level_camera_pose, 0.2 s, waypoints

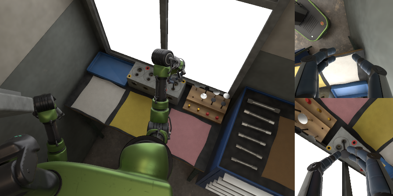R 68 1030 608, -3 100 1, -95 -3 -31, 16, tips 0 -16 145, 12 16 146, -12 19 147. L -561 1084 462, 0 100 0, -69 0 72, 40, tips 0 29 146, 12 -28 147, -12 -28 147. Base. Camera 1247, -6 90 44, 100 7 0
R517758402497600501405497469016t500500500i500500500m500500500 L360771366500600500431500572040t500500500i500500500m500500500 B500500500

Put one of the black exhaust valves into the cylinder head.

R517760402495600501405496469001t500513495i500490496m500486495
